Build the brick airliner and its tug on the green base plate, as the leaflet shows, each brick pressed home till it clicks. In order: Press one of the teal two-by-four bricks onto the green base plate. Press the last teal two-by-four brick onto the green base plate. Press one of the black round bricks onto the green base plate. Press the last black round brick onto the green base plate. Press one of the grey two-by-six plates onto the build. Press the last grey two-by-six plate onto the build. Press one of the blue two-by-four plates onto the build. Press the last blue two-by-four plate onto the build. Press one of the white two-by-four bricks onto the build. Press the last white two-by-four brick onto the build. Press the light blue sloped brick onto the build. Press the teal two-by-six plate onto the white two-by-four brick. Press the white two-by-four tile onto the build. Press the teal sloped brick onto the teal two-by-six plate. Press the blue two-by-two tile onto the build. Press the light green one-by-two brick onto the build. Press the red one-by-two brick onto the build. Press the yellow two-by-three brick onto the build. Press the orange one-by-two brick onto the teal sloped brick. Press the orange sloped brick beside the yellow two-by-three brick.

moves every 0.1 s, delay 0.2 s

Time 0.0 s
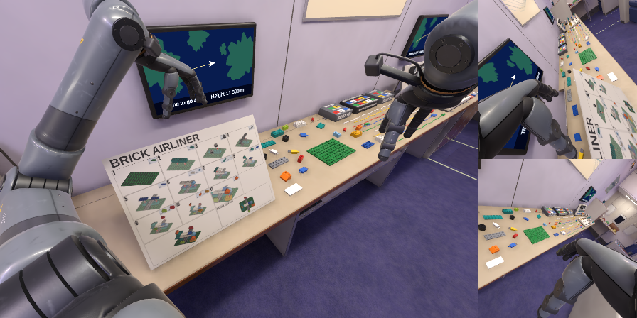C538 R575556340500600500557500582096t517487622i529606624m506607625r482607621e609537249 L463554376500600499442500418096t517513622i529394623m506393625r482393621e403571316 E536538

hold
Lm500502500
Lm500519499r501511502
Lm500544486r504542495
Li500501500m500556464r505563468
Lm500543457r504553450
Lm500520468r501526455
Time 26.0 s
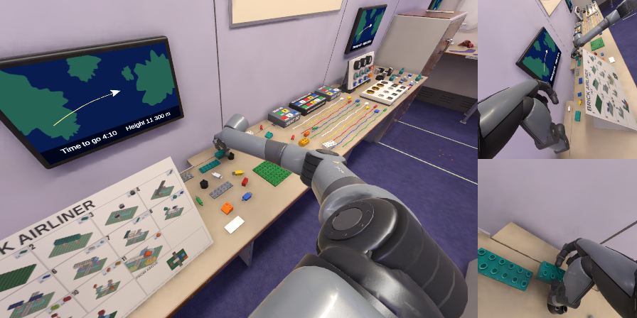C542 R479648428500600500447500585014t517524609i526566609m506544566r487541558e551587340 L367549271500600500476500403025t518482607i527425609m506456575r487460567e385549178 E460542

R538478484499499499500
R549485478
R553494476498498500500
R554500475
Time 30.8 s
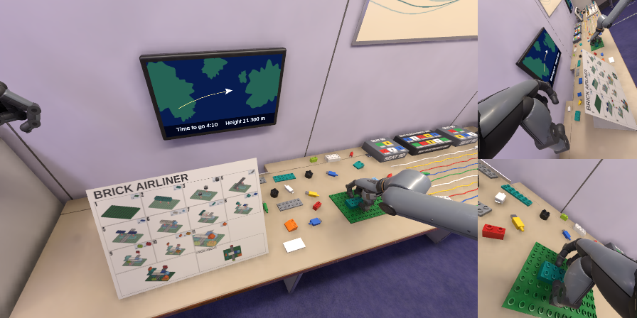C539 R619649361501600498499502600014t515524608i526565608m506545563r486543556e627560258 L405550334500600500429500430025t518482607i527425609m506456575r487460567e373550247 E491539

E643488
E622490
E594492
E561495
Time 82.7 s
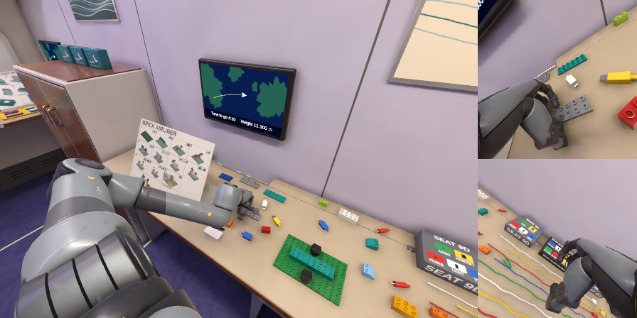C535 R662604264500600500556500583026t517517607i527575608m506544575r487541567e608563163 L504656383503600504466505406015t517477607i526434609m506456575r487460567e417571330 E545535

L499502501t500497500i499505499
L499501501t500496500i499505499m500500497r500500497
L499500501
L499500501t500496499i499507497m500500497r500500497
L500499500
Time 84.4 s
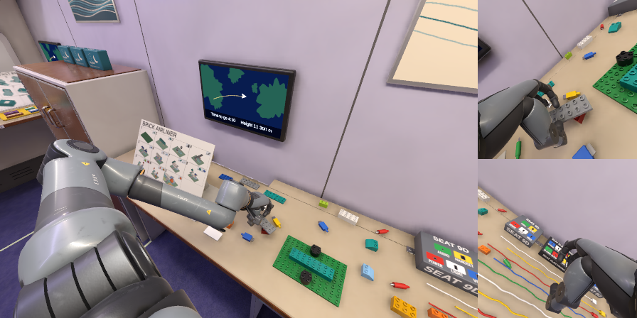C535 R662605264500600500556500583026t517517607i527575608m506544575r487541567e608564163 L518646364504600501427504432014t517476608i526434610m506455564r486457556e417560331 E545535

L525497468498532500500
L525497467498532500500
L525498467498533501500
L526498466499533501500
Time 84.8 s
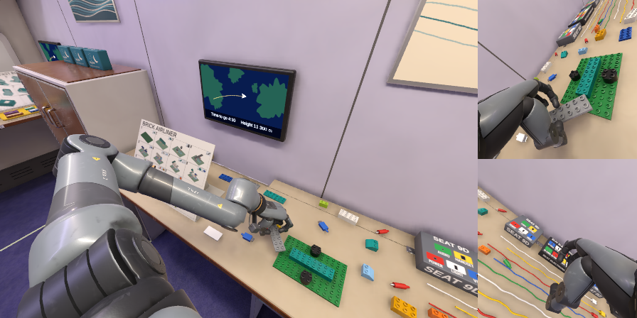C535 R662605264500600500556500583026t517517607i527575608m506544575r487541567e608564163 L529644350503600497404502474014t517476608i526434610m506455564r486457556e422560335 E545535

L528497463499532501500
L530498459499530501500
L530500459499527501500
L522504470499517501500
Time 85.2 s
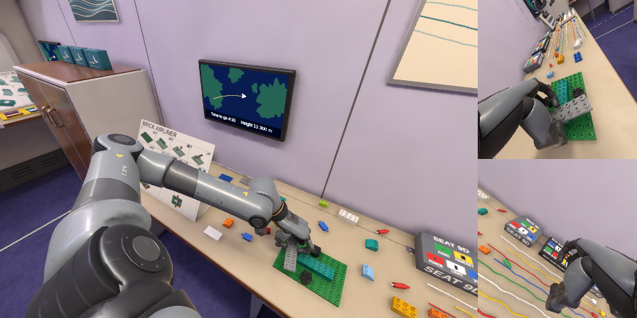C535 R662605264500600500556500583026t517517607i527575608m506544575r487541567e608564163 L541643335500600494402501522014t517476608i526434610m506455564r486457556e433562341 E545535

L512507484500506501500
L504506494500501500500
R499499501
hold
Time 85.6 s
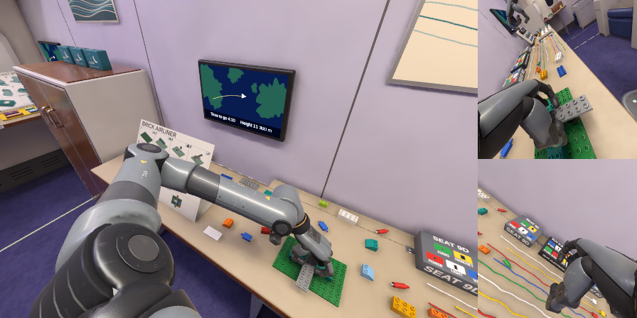C535 R662605264500600500556500583026t517517607i527575608m506544575r487541567e607564163 L549645323497600494409500542014t517476608i526434610m506455564r486457556e444570345 E545535

hold
R501500499
R500500499
L500502501
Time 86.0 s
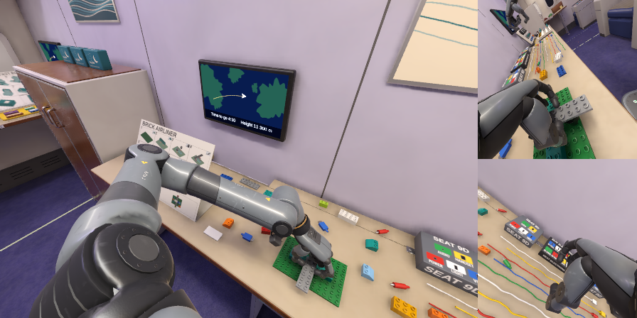C535 R662605264500600500556500583026t517517607i527575608m506544575r487541567e608564163 L549646323498600494409500542014t517476608i526434610m506455564r486457556e444571345 E545535

L501506502501500499500t501497498i500506498
L502508502
L501507501i500505498
L499505501t500498498
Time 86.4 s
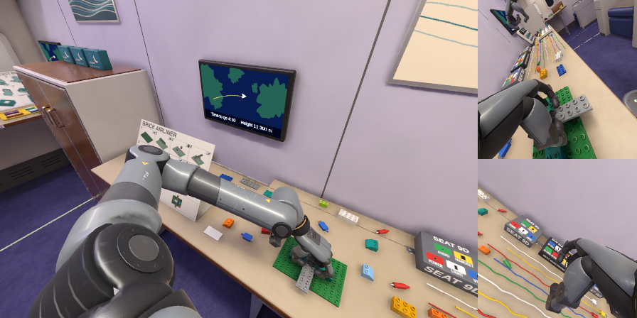C535 R662605264500600500556500583026t517517607i527575608m506544575r487541567e608564163 L550647324498600494409501542014t517476608i526434610m506455564r486457556e445572345 E545535

hold
L498501500r500500501
L499501498m500500501
L501501498
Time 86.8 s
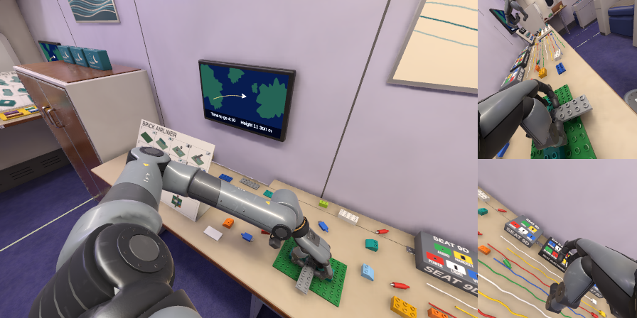C535 R662605264500600500556500583026t517517607i527575608m506544575r487541567e608564163 L550649324499600495409501541014t517475608i526434610m506455564r486457556e445573345 E545535

L503501500
L502500502m500500499
L500501503i500506497r500500499
L499502502t501497498
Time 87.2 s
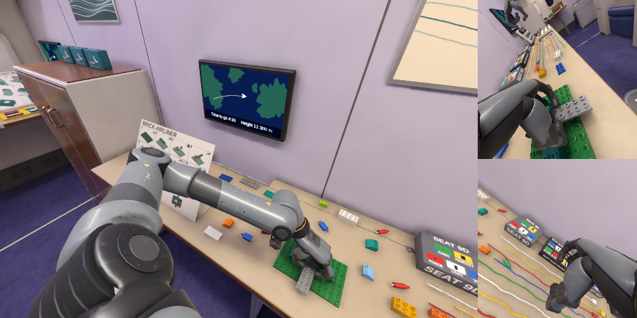C535 R662605264500600500556500583026t517517607i527575608m506544575r487541567e608564163 L550649324499600495409501541014t517475608i526434610m506455565r486457557e445573345 E545535

L499504500
L499506499t501493497i499511495m500500501r500500501
L499510499t502487495i499517492
L499512499500500500500t502484494i498519491
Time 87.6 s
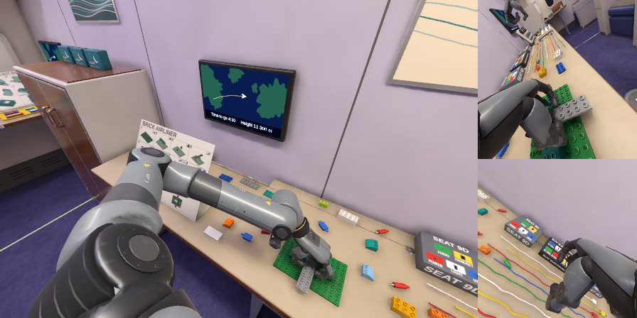C535 R662605264500600500556500583026t517517607i527575608m506544575r487541567e608564163 L550649325499600495409501541014t517475607i526434609m506455563r486457556e445573345 E545535

L499513499
L499513499t502483494m500500499r500500499
hold
hold
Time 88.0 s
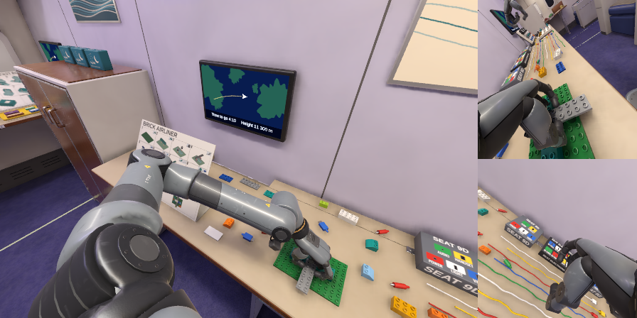C535 R662605264500600500556500583026t517517607i527575608m506544575r487541567e608564164 L551651325500600495409502541014t517475607i526434608m506455564r486457557e446574346 E545535

L499508499t501491497i499510496
L499503499t501500500i500501500m500500501r500500501
L499501499t500501500i500499500
L499499499t500502500i500498500
Lt500503500i500497500
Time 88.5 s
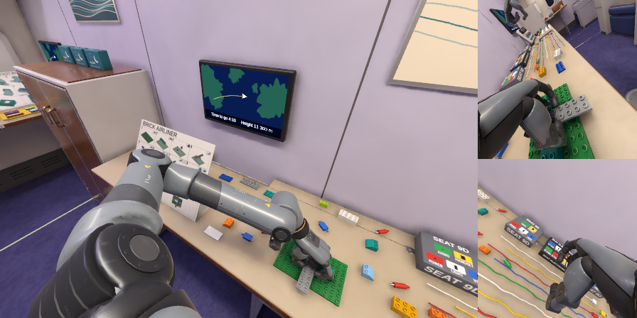C535 R662605264500600500556500583026t517517607i527575608m506544575r487541567e608564163 L550650324499600495409501541014t516476607i526434609m506455564r486457557e445574345 E545535

L500497500t500504500i500497500
L499489501t500506500i500493500m500501504r500501503
R500500501 L498481505500499500500t501504500m500500506r500501505
L491480523500493500500m500500506r500501505
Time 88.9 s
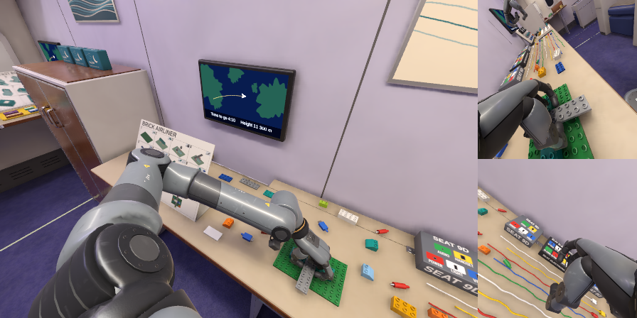C535 R662605264500600500556500583026t517517607i527575608m506544575r487541567e608564163 L550650324499600495409501541019t517479607i526431608m506455564r486457557e445574345 E545535

L484483542500486500500m500500506r500501505
L480490553500479499500m500501505r500501504
L479497556500475499500r500501504
L479501556501473499500m500500502
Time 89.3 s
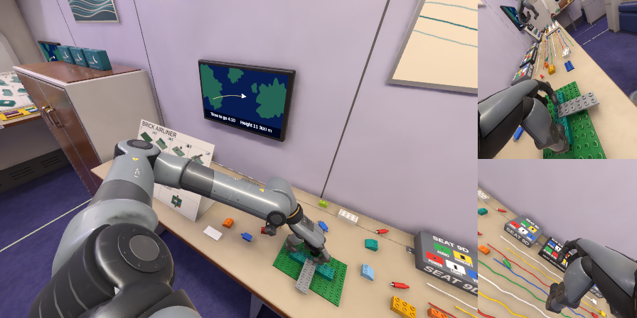C535 R662605264500600500556500583026t517517607i527575608m506544575r487541567e608564163 L546642334499600495405501531025t517482607i527425609m506456571r487459563e439566344 E545535

L480501556501471499500
R500500499 L481501554501469499500
R500500499 L481500553501468499500
L481501552502468499500
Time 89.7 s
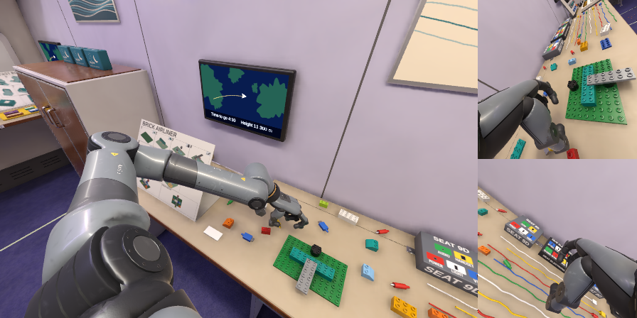C535 R662605264500600500556500583026t517517607i527575608m506544575r487541567e608564163 L537642358503600496400502491025t517482607i527425609m506456575r487460567e431561340 E545535

L481501552502469500500e497507498
L481501553502469500500e499508499
L481501555502469500500
L480501556501470500500
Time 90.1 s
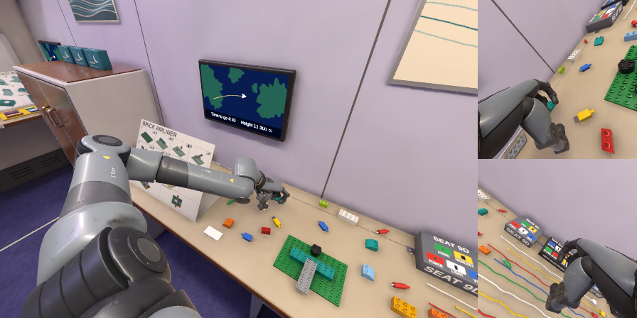C535 R662605264500600500556500583026t517517607i527575608m506544575r487541567e608564163 L528642381505600499415503447025t517482607i527425609m506456575r487460567e427561338 E545535

L480501556501473500500
L481502554501477500500
L483503549501482500500
L488505535501489501500
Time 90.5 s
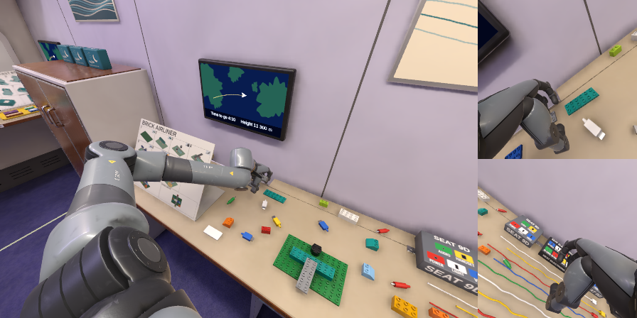C535 R662604264500600500556500583026t517517607i527575608m506544575r487541567e608564163 L519641406504600502446504416025t517482607i527425609m506456575r487460567e430566340 E545535

L493506519501494501500
L498504508
hold
hold
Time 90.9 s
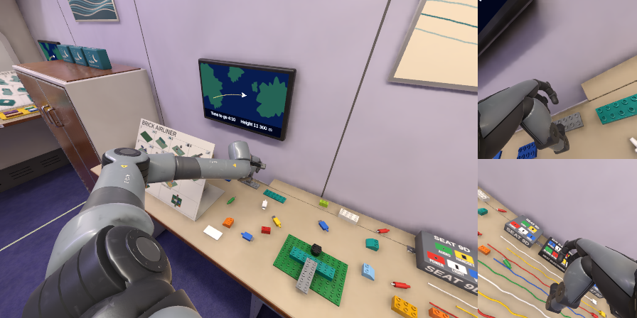C535 R662604264500600500556500583026t517517607i527575608m506544575r487541567e608564163 L513643421503600504463504407025t517482607i527425609m506456575r487460567e435571341 E545535

L500501499
hold
hold
hold
